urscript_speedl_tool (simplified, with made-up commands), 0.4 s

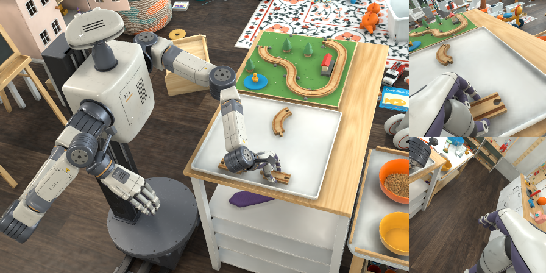R -315 996 723, 0 100 0, 93 0 -38, 96, tips 15 -12 123, 21 106 124, 4 106 125, -13 107 122, -28 104 102. L 95 1248 967, 35 93 -14, -41 2 -91, 21, tips 15 -22 124, 15 -72 125, 6 -43 72, -10 -40 64, -21 -39 57. Base. Camera 2069, -9 72 68, 99 13 0

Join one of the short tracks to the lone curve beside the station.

right: speedl(in_tool([0.000, 0.000, 0.000, 0.00, 0.00, 0.00]), a=5)
right: rq_move(0)
right: set_thumb([0.000, 0.000, 0.000])
right: set_index([0.000, 0.000, 0.000])
right: set_middle([0.000, 0.000, 0.000])
right: set_ring([0.000, 0.000, 0.000])
right: set_little([0.000, 0.000, 0.000])
left: speedl(in_tool([0.011, -0.167, -0.079, 0.00, 0.00, 0.00]), a=5)
left: rq_move(241)
left: set_thumb([0.001, -0.006, -0.003])
left: set_index([0.000, 0.004, -0.002])
left: set_middle([0.000, 0.000, -0.012])
left: set_ring([0.000, 0.000, -0.011])
left: set_little([0.000, -0.002, -0.009])
set_base([0.000, 0.000, 0.000])
